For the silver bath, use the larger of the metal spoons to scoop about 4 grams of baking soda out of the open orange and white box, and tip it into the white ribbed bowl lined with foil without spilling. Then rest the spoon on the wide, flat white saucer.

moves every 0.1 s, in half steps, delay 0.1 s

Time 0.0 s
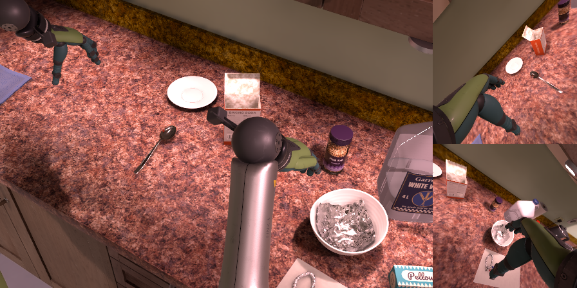C546 R533679397500600500571500571096t515488623i521606624m504606625r487607622l472604602e503681313 L417687492500600500430500429096t515512623i521394624m504394625r487393622l472396602e316656478

hold
Rm500498500
Ri498500500m500481499r500489501l500498501
Ri496500500m500456485r500458494l502476507
Ri495500500m502445462r502437467l506446496
Rm502459456r503449447l507439468
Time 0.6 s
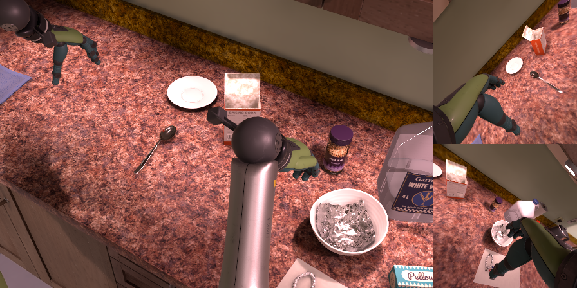C546 R533679397500600500571500571086t515488623i518605624m504573618r487578620l473590608e503681313 L417687492500600500430500429096t515512623i521394624m504394625r487393622l472396602e316656478

Ri498500500m502482469r502476456l505461455
Rr501496479l501489465
Rm500499493l500501483
Rr500500498
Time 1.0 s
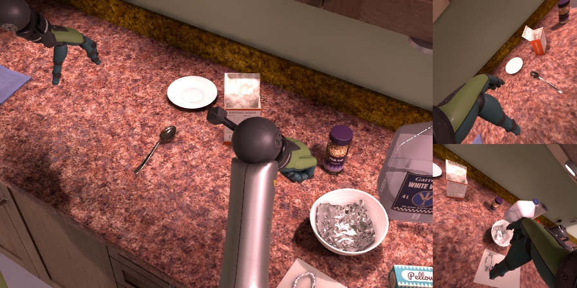C546 R533679397501600500571500571072t515488623i516605624m506544579r490539571l479538566e503681313 L417687492500600500430500429096t515512623i521394624m504394625r487393622l472396602e316656478

Rr500501496l501500497 Lt500501499i500498499
Lt500508497i500491496m500495498r500498499
Rr500500498 Lt499515492i500484491m500490494r500492495l499495497
Rr500500499 Lt501520487i500478485m500481487r500485490l499489492
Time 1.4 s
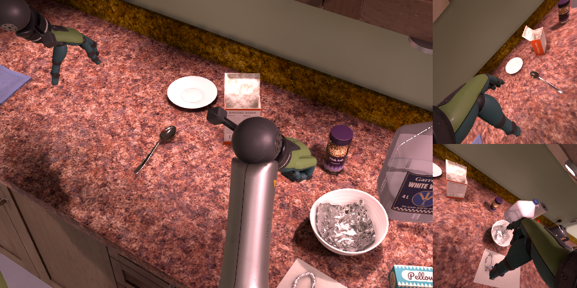C546 R533679397501600500571500571072t515488623i516605624m506544575r490540567l479539560e503681313 L417687492500600500430500429096t515516622i521391623m504391624r487392621l472395602e316656478

Lt502517486m500481486r500483488l498482484
Lt500510491i500490490m500487490l499487487
Lt499505494i500495494m500493494r500492494
Lt499501498r500494495l499495494
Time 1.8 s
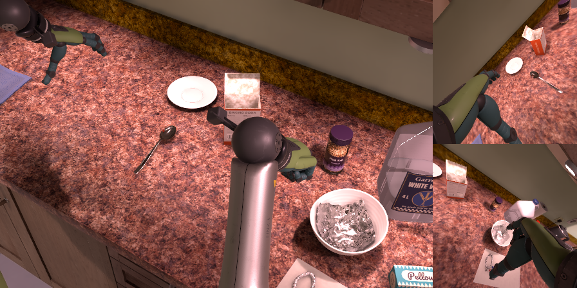C546 R533679397501600500571500571072t515488623i516605624m506544575r490540566l479539560e503681313 L417687492500600500430500429096t516535608i521373610m504372611r487375609l470379589e316656478

Li500501501m500501501r500498498l499497497
R492506509t500505501i500496501 L500502503500498497500t500494506i500508507m500507506r500508506l501503504
R479516524501502501500 L500508506497496495500t500488510i500512510m500512510r500512510l502509510
R461526543504502504500t500505501i500496501 L498514511495494490500i500513510m500512510r500511509l502510511
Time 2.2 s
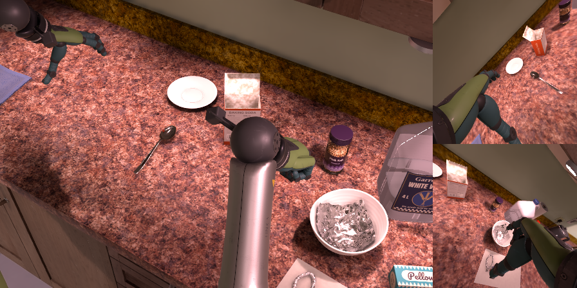C546 R532680398500600500571500571068t515490624i516603625m506544575r490540566l479539560e503681313 L418687492501600500431501428096t515533609i521375611m504374612r487375609l470378587e316656478

R446534557506504505500t500507501i500493501 L495518514494492486500t500491506i500513509m500513509r500512508l501511510
R440540564506504505500t500506500i500493500 L495520517493490483500t500495503i500514508m500513508r500513507l501512509
R437544567506504505500t500505500 L497524519492490482500t500496502i500515506m500514505r500513505l500511507
R437544567506504505500t500504500i500496500 L498526520493488481500t500496502i500510504m500513503r500512503l500507505
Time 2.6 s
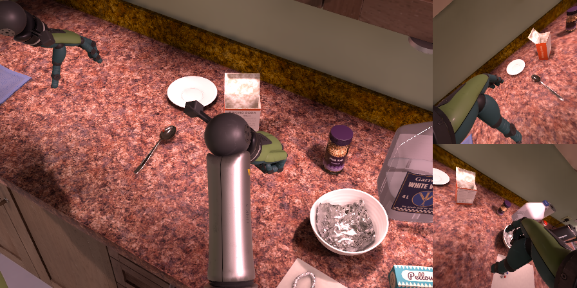C546 R520687411497600504573499569056t515498625i516595625m506544575r490540566l479539560e503686320 L417691495512599495436504424096t515522618i521391623m504390624r487391620l472393600e313666479

R437544567506504505500t500505500i500494497 L495526520493488481500t500495503i500503501m500505501r500507501l500504503
R437542567506504505500t500505499i499493496e490520547 L495526520490488481500t500492504i500503500m500504500r500504500l500504503
R437542567506504505500t499504497i499494493e487518547 L495526520490488481500t500493504l500501501
R437544567506504505500t500505493i500496492 L495526520493488481500t500489504l500502501
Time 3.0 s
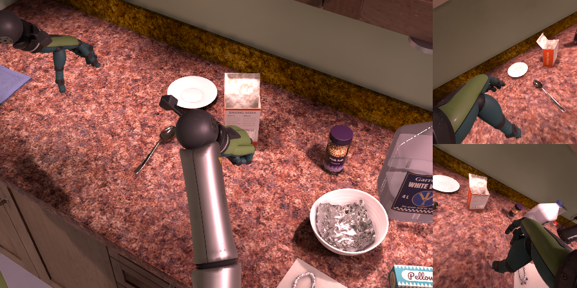C546 R508696424494599508575499567048t515503624i515588623m506544575r490540566l479539560e501691330 L417696499525596492442508419096t515516621i521400626m504399626r487400622l472398604e312686481

R436544569506504505500t500504493i500496492 L495526520493488481500t500495502
R437542567506504505500t500503494i500496492 L495528520493488481500i500496498
R437544567506504505500t500505491i501495493 L497528519493488481500t500497500
R437544567506504505500t500506492i501495495 L497526519490488481500t500496501i500493498m500501500
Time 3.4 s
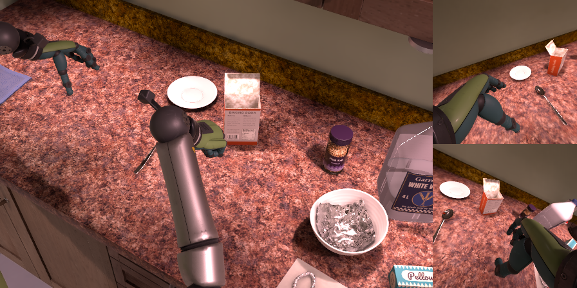C546 R492706441490599513577499564038t515509616i515581611m506544575r490540566l479539560e497696342 L417702504542590489453511413091t515508624i521405627m504401625r487401622l472402606e313706478

R437542567506504505500t501505492i501495497 L497526519490488481500t500486503i500498500m500504501
R436542569507504504500t501504495e467518554 L495526520493488481500t500499500i501496498m500501500
R437544567507504504500t501504498i501495500e464516551 L495528520493488481500t500502499m500499500
R438544566506504505500t500505499i500495500e462520552 L497526519493488481500t500504499i500497499m500499500
